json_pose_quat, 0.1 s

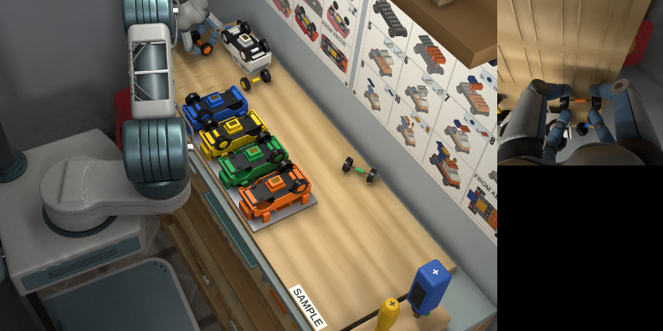R 474 416 60, 25 5 -97, 53 83 18, 49, tips 0 -33 157, 34 0 157, 0 35 157, -35 0 157. Base. Camera 51 -813 1135, 26 57 -78, 91 -42 0
{"arm": {"position": [0.474, 0.416, 0.060], "rotation": [0.116, 0.287, 0.949, 0.061], "gripper": 0.049, "thumb": [0.000, -0.033, 0.157], "index": [0.034, 0.000, 0.157], "middle": [0.000, 0.035, 0.157], "ring": [-0.035, 0.000, 0.157]}, "base": [0.000, 0.000, 0.000]}

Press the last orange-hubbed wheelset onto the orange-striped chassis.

{"arm": {"position": [0.471, 0.393, 0.098], "rotation": [0.109, 0.292, 0.948, 0.059], "gripper": 0.034, "thumb": [0.000, -0.029, 0.156], "index": [0.029, 0.000, 0.155], "middle": [0.000, 0.029, 0.155], "ring": [-0.029, 0.000, 0.155]}}
